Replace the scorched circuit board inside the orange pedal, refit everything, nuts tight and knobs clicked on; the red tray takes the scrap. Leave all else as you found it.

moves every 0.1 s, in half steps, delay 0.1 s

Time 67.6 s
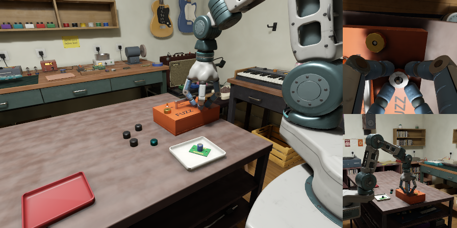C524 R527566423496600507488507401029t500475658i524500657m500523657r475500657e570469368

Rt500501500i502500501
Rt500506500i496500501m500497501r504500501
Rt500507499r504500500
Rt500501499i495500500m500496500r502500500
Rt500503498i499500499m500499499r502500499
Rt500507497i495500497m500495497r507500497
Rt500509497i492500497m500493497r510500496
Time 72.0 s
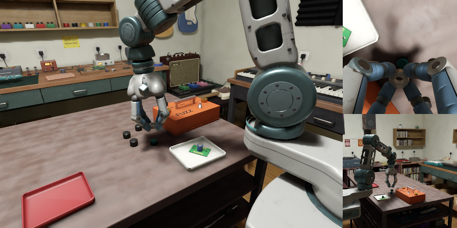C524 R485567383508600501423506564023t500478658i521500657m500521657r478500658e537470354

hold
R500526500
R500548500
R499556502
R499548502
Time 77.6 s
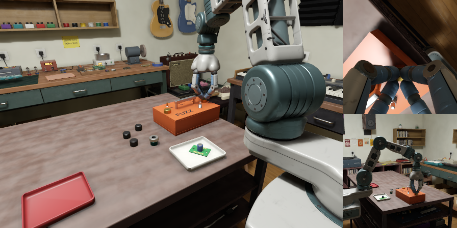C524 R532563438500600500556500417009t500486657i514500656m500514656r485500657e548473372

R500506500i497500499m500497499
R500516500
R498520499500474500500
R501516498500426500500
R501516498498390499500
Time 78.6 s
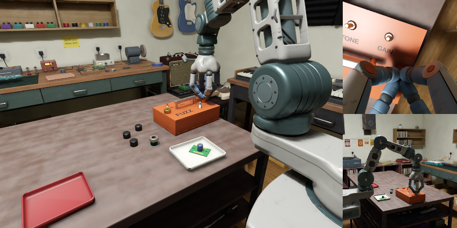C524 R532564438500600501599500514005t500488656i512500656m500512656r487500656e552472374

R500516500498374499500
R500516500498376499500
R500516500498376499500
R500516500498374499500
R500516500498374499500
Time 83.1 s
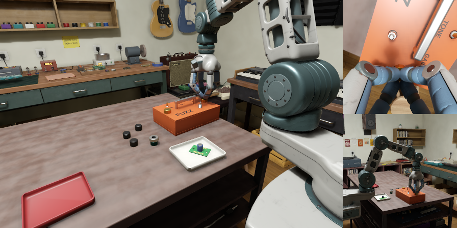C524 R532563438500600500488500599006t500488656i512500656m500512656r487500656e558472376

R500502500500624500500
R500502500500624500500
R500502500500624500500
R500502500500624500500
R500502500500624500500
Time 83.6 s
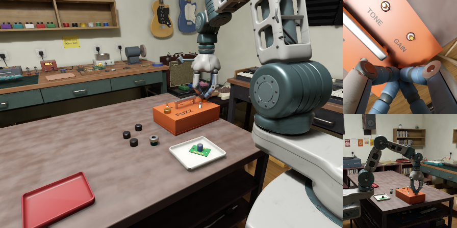C524 R532563438500600500584500554006t500488656i512500656m500512656r487500656e553472374

R500502500500624500500
R500502500500624500500
R500502500500622500500
R500504500500618500500
R501510498498598499500
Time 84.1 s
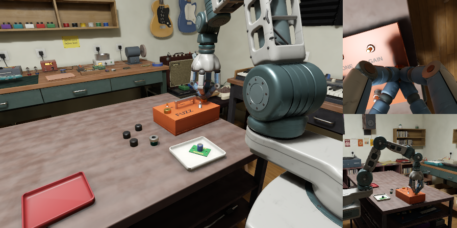C524 R532563438499600500586501449006t500488656i512500656m500512656r487500656e550473373

R500516500499562497500
R500512500501488498500
R500512500500418500500
R500512500500382500500
R500512500500374500500
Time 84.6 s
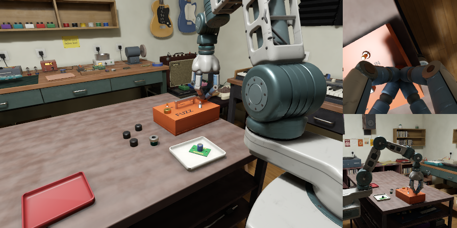C524 R532564438500600500586500449005t500488656i512500656m500512656r487500656e548473373

R500512500498372499500
R500512500498372499500
R500512500498372499500
R500512500499374502500
R500510500499374502500e523498512
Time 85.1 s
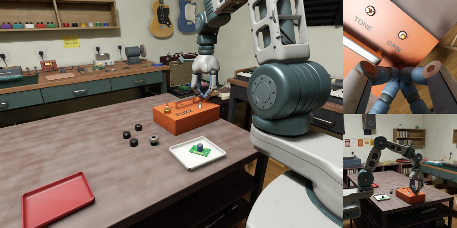C524 R532564438500600500583500555005t500488656i512500656m500512656r487500656e552472374

R500510500500372500500e523500512
R500510500500372500500
R500510500500374500500
R500510500498374499500
R500510500498372499500
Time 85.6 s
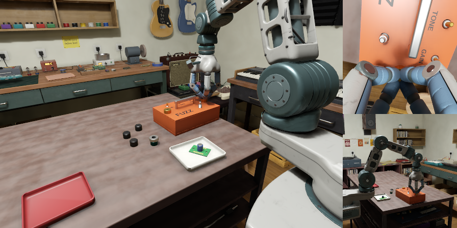C524 R532564438500600500487499599005t500488656i512500656m500512656r487500656e557472376

R500510500500372500500
R500510500500374500500
R500510500500374500500
R500510500498372499500
R500510500500372500500
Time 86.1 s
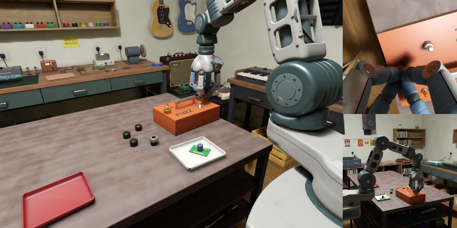C524 R532564438500600500405500531005t500488656i512500656m500512656r487500656e561472377

R500510500500374500500
R500510500500374500500
R500510500498372499500
R500510500498372499500
R500510500500374500500
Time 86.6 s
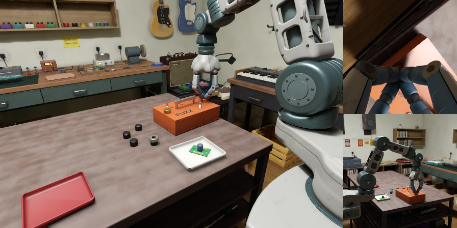C524 R532563438500600500431500428005t500488656i512500656m500512656r487500656e564473379

R500510500499374502500
R500510500499380502500
R500510500500422500500
R500510500500468500500
hold
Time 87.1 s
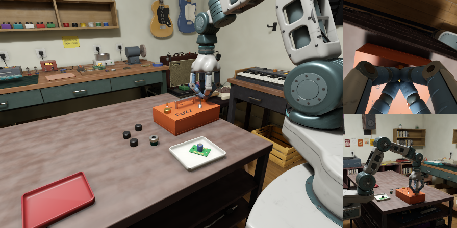C524 R532563438500600500512500401005t500488656i512500656m500512656r487500656e567474380

hold
R500504500500526500500
R500498500500556500500
R500496500500588500500
R501498498498610499500
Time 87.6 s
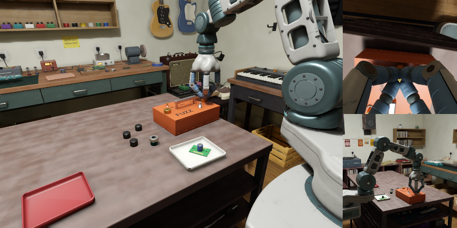C524 R532563438500600500486500401005t500488656i512500656m500512656r487500656e567473380

R501502498498622499500
R500502500500600500500
R500502500500552500500
R500502500
hold
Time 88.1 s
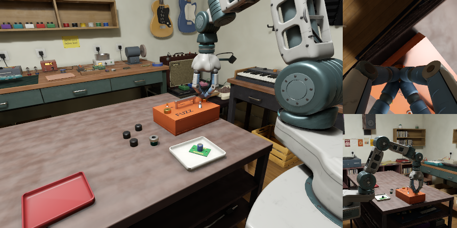C524 R532563438500600500421500438005t500488656i512500656m500512656r487500656e565473378

R500502500500500500500
R500502500500508500500
R500504500501520498500
R500504500501552498500
R500502500500590500500
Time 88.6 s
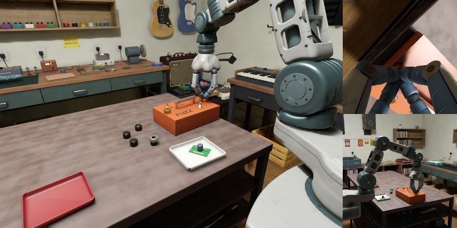C524 R532563438500600500415500447005t500488656i512500656m500512656r487500656e564473379

R500502500500616500500
R500502500500624500500
R498502499500624500500
R500502500500624500500
R500502500500624500500
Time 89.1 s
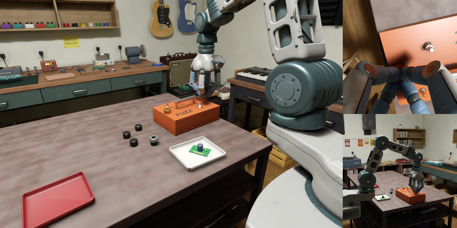C524 R532563438500600500412500547005t500488656i512500656m500512656r487500656e561472377

R500502500500622500500
R500502500500622500500
R500502500500624500500
R500502500500624500500
R500502500500624500500
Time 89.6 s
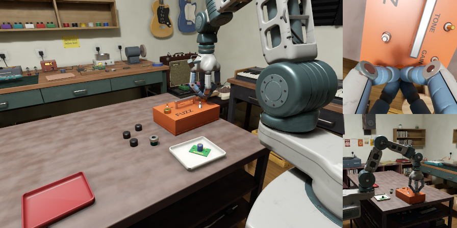C524 R532563438500600500503500600005t500488656i512500656m500512656r487500656e557472375

R500502500500624500500
R500502500500624500500
R500502500500624500500
R500502500500624500500
R500502500500622500500
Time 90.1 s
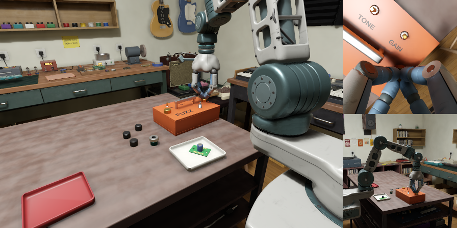C524 R532563438500600500592500540005t500488656i512500656m500512656r487500656e552472374

R500502500500622500500
R500502500500624500500
R500502500500624500500
R500508500501604498500
R500514500501576498500
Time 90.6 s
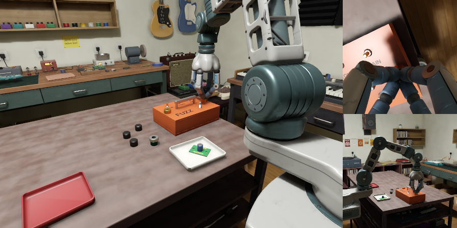C524 R532563438500600500577500436005t500488656i512500656m500512656r487500656e549473372

R500514500500510500500
R500512500500436500500
R500512500498390499500
R500512500498376499500
R500512500500372500500
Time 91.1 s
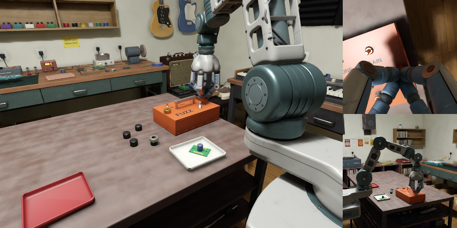C524 R532563438500600500593500463005t500488656i512500656m500512656r487500656e548473373

R500512500500372500500
R500512500498372499500
R500512500498374499500
R500512500500374500500
R502512501500372500500
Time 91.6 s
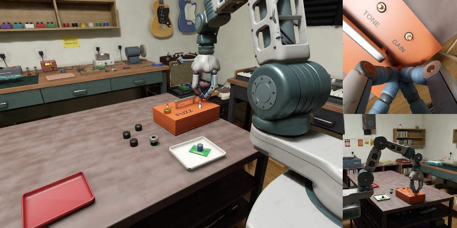C524 R532563438500600501574500567005t500488656i512500656m500512656r487500656e552472374

R502512501498372499500
R502512501498374499500e522500513
R500512500500374500500
R500512500500372500500
R499512502498372499500
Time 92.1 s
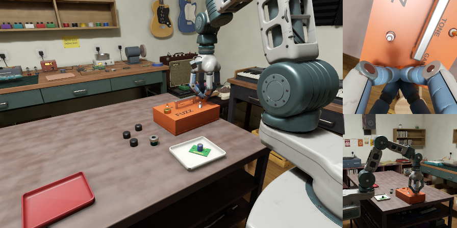C524 R532563438500600501471499596005t500488656i512500656m500512656r487500656e557472375

R499512502498374499500
R500512500500374500500
R500512500500372500500
R499512502500372500500
R499512502498372499500
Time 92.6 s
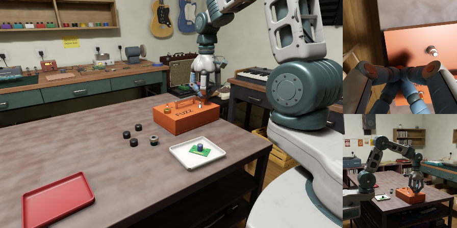C524 R532563438500600501401500516005t500488656i512500656m500512656r487500656e561472377

R500512500500374500500
R500512500500374500500
R500512500500372500500
R500512500498372499500
R500512500498374499500
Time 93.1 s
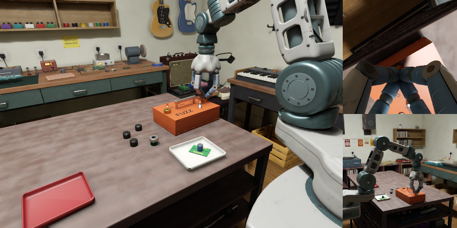C524 R532563438500600501443501418005t500488656i512500656m500512656r487500656e564473379

R500512500500374500500
R499512497500408500500
R499512497500456500500
hold
hold
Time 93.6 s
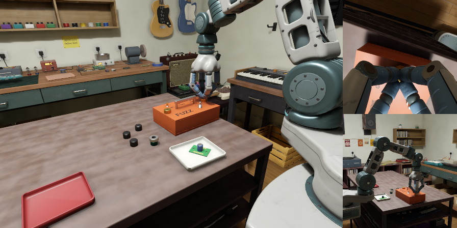C524 R532563438500600501513501401005t500488656i512500656m500512656r487500656e567473380

R500504500498526499500
R500498500498556499500
R500496500500588500500
R501498498500610500500
R501500498500620500500
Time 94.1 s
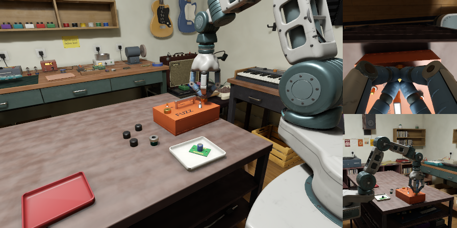C524 R532562438500600500467500406005t500488656i512500656m500512656r487500656e566473379

R500502500500600500500
R500502500500554500500
hold
hold
R500502500500510500500
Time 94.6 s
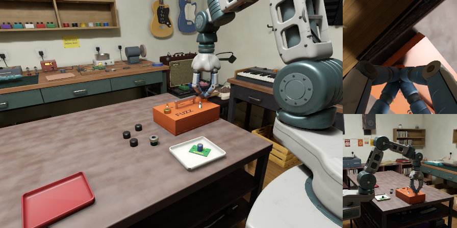C524 R532562438500600500421500439005t500488656i512500656m500512656r487500656e564472378

R500504500500526500500
R500504500500564500500
R500504500500600500500
R500502500500620500500
R500502500500624500500
